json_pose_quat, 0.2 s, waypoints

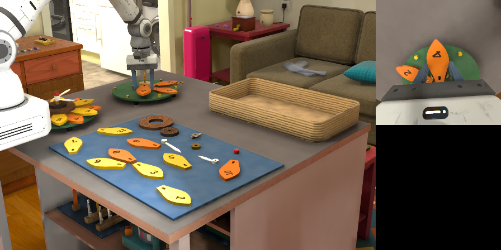R 646 36 58, 1 0 -100, -70 71 -1, 51. Base. Camera -588 -1378 625, 67 65 -36, 69 -73 -2
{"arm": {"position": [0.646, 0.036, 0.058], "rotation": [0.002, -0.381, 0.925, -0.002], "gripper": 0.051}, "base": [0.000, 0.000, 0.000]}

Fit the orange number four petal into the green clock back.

{"arm": {"position": [0.646, 0.036, 0.049], "rotation": [-0.001, -0.383, 0.924, -0.003], "gripper": 0.041}}
